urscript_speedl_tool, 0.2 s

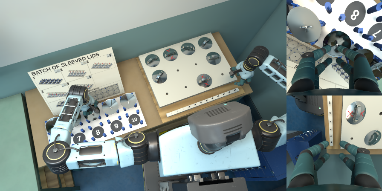R 483 1050 494, 0 100 0, -35 0 94, 25, tips 19 -21 131, 19 21 131, -19 20 131, -19 -21 131. L -283 1146 365, 0 100 0, -64 0 -77, 13, tips 19 15 131, 19 -15 131, -19 -13 130, -19 12 130. Base. Camera 2057, 0 93 36, 100 0 0

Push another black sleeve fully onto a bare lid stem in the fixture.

speedl(in_tool([0.000, 0.000, 0.000, 0.00, 0.00, 0.00]), a=5) # right
rq_move(197) # right
set_thumb([0.000, 0.000, 0.000]) # right
set_index([0.000, 0.000, 0.000]) # right
set_middle([0.000, 0.000, 0.000]) # right
set_ring([0.000, 0.000, 0.000]) # right
speedl(in_tool([0.153, -0.197, -0.023, 0.00, 0.00, 0.00]), a=5) # left
rq_move(223) # left
set_thumb([0.000, 0.000, 0.000]) # left
set_index([0.000, 0.006, -0.001]) # left
set_middle([0.000, 0.000, 0.000]) # left
set_ring([0.000, 0.000, 0.000]) # left
set_base([0.000, 0.000, 0.00])
